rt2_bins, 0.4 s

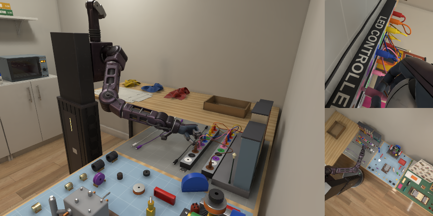R 27 -738 51, -18 -88 -44, 97 -24 9, 1, tips 15 28 90, 15 47 92, 5 37 53, -8 36 47, -18 35 43. Base. Camera -678 -1055 490, 75 56 -35, 61 -79 3

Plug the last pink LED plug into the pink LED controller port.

0 127 128 122 128 128 128 255 128 129 127 128 128 128 128 128 128 128 128 128 128 128 128 128 128 128
